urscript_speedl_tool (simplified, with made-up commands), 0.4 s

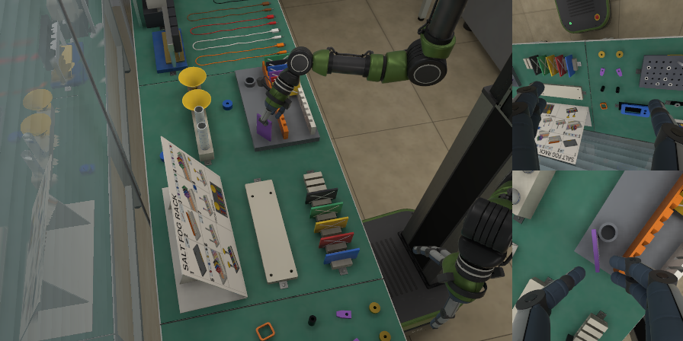R 45 1152 987, -16 98 13, 63 0 77, 31, tips 0 -24 145, 12 23 147, -12 24 146. L 355 928 343, -18 96 22, 5 23 -97, 126, tips 0 75 145, 12 -74 147, -12 -74 147. Base. Camera 1299, 0 83 56, 100 0 0

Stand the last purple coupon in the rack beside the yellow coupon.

right: speedl(in_tool([0.001, -0.001, 0.075, 0.01, 0.01, 0.00]), a=5)
right: rq_move(252)
right: set_thumb([0.000, 0.022, -0.007])
right: set_index([0.000, -0.021, -0.007])
right: set_middle([0.000, -0.019, -0.005])
left: speedl(in_tool([0.000, 0.000, 0.000, 0.00, 0.00, 0.00]), a=5)
left: rq_move(0)
left: set_thumb([0.000, 0.000, 0.000])
left: set_index([0.000, 0.000, 0.000])
left: set_middle([0.000, 0.000, 0.000])
set_base([0.000, 0.000, 0.000])
